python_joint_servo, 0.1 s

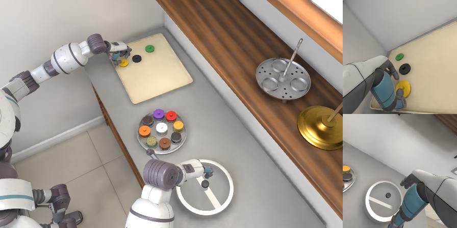R joints 88 58 -39 119 -122 93 -135, 707 -294 271, 0 0 -100, 100 0 0, 119, tips 21 -14 152, 30 130 154, 6 130 155. L joints 39 51 5 100 33 -74 30, 713 617 34, 6 3 -100, -90 -43 -7, 18, tips 24 -31 133, 25 -85 135, 9 -54 93. Torso joints 405. Base. Camera 490 -639 1353, 21 50 -84, 92 -40 0
right.servo_j([1.542, 1.010, -0.681, 2.076, -2.135, 1.627, -2.362])
right.gripper.move(0.119)
right.move_thumb(0.021, -0.014, 0.152)
right.move_index(0.030, 0.130, 0.154)
right.move_middle(0.006, 0.130, 0.155)
left.servo_j([0.679, 0.893, 0.096, 1.751, 0.568, -1.290, 0.516])
left.gripper.move(0.018)
left.move_thumb(0.024, -0.031, 0.133)
left.move_index(0.025, -0.085, 0.135)
left.move_middle(0.009, -0.054, 0.093)
torso.move(0.405)
base.move(0.000, 0.000, 0.000)

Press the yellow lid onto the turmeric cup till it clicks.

left.servo_j([0.674, 0.889, 0.094, 1.746, 0.563, -1.280, 0.515])
left.gripper.move(0.016)
left.move_thumb(0.024, -0.032, 0.133)
left.move_index(0.025, -0.083, 0.135)
left.move_middle(0.009, -0.054, 0.092)
